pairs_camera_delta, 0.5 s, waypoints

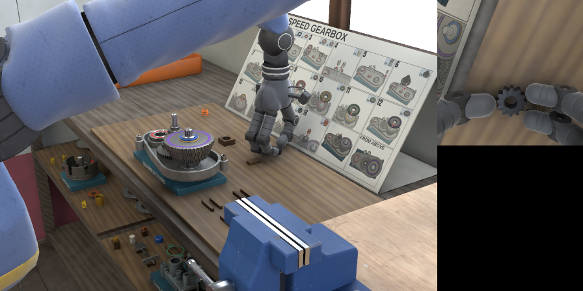R 130 10 1409, 2 92 40, -62 33 -71, 29, tips 0 -26 158, 15 25 160, -15 25 160. Base. Camera 597, -2 -92 -40

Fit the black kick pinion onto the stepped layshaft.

position x=+0 y=+0 z=+0 grip=-10 thumb thumb_x=+0 thumb_y=+2 thumb_z=+0 index index_x=+0 index_y=-7 index_z=+0 middle middle_x=+0 middle_y=-7 middle_z=+0 | base forward=+0 left=+0 turn_left=+0.0
